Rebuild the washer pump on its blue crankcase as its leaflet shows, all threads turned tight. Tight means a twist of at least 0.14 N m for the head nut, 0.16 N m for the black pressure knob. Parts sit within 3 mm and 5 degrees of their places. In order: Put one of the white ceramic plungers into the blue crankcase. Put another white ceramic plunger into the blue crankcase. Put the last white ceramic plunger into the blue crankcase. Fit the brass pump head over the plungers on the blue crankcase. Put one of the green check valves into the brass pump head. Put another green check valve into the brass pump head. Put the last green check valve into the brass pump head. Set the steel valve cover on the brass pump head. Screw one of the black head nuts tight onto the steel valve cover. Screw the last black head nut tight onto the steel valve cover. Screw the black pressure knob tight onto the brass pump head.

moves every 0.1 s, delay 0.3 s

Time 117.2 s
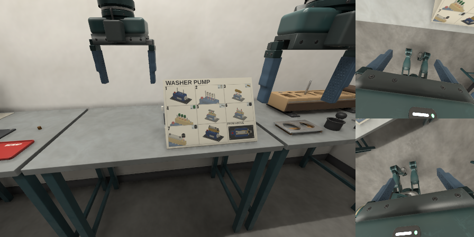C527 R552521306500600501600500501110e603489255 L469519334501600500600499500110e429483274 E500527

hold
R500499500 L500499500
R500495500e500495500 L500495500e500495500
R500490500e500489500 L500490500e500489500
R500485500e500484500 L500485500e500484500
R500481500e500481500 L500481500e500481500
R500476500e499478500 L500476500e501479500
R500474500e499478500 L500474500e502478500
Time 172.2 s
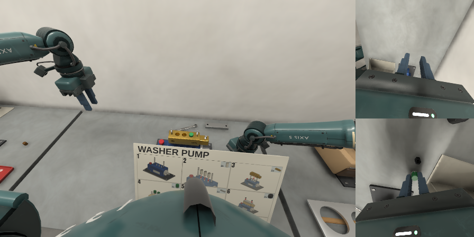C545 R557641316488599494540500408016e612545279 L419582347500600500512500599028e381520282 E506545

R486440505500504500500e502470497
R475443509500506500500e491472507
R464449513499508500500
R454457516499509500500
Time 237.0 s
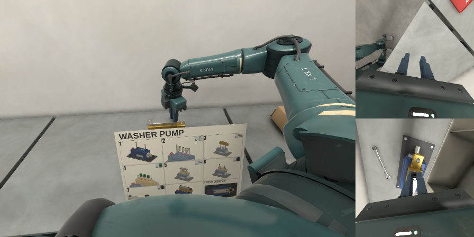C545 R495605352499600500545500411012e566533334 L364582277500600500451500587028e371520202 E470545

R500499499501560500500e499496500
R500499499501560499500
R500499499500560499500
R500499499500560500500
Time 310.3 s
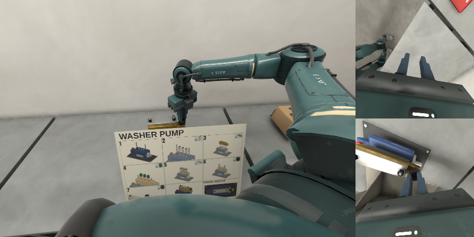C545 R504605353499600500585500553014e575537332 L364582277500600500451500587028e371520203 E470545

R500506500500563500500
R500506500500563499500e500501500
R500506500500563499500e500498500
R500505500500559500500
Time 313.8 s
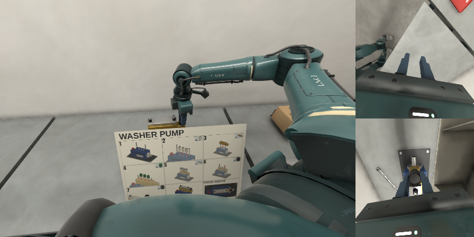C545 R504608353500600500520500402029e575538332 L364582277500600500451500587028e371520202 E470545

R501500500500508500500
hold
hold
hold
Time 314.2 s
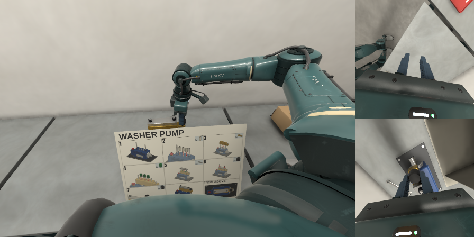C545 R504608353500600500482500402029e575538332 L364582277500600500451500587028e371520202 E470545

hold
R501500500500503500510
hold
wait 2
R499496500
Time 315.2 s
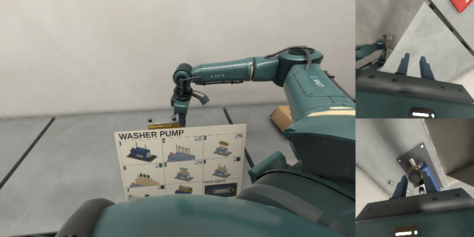C545 R504608353500600500479500402039e575538332 L364582277500600500451500587028e371520202 E470545

R528456520
R538465528
R541476530
R535486525
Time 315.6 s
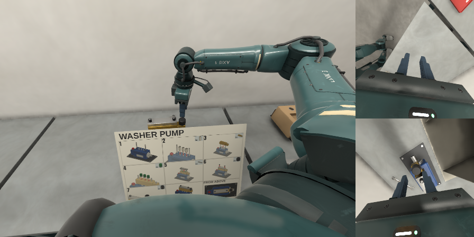C545 R508591355500600500479500402039e580531329 L364582277500600500451500587028e371520202 E470545

R524492518
R513496510
R505498504
hold
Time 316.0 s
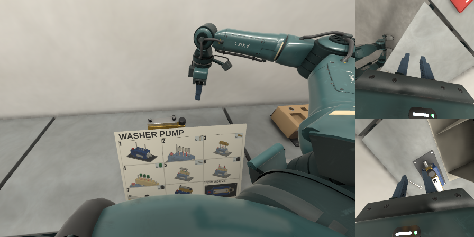C545 R523582367499600500479500402039e587531325 L364582277500600500451500587028e371520202 E470545

hold
hold
hold
hold
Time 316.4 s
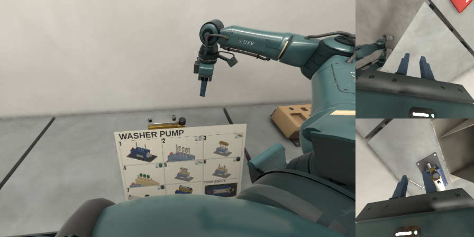C545 R525581368500600500479500402039e587531325 L364582277500600500451500587028e371520202 E470545

hold
hold
hold
hold
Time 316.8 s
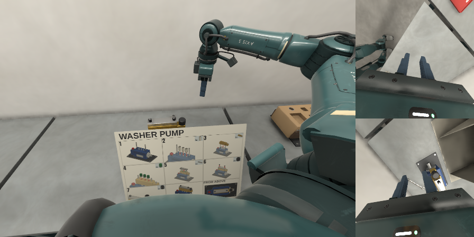C545 R525581368500600500479500402039e587531325 L364582277500600500451500587028e371520202 E470545

hold
hold
hold
hold
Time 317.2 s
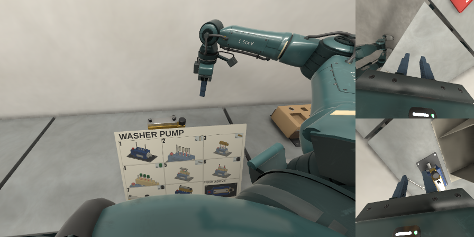C545 R525581368500600500479500402039e587531325 L364582277500600500451500587028e371520202 E470545

done
